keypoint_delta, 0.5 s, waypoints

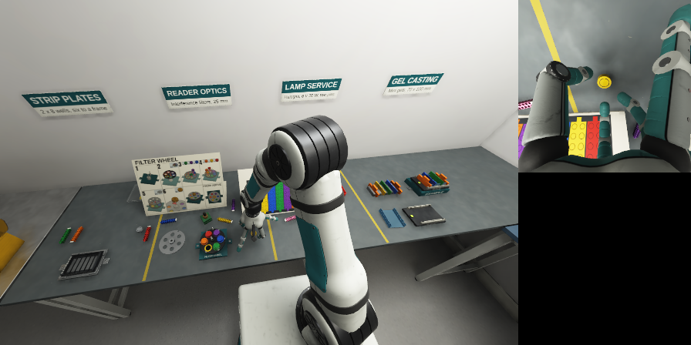R -25 784 407, 0 100 0, -65 0 76, 52, tips 0 -41 147, 109 -36 132, 18 24 147, -18 24 147, -113 -36 129. Base. Head -8 45. Camera 1686, 0 71 71, 100 0 0

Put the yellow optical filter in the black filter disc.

R500508500482500521518500479t500517497i503499497m494492497r506492497l500500501 B500500500
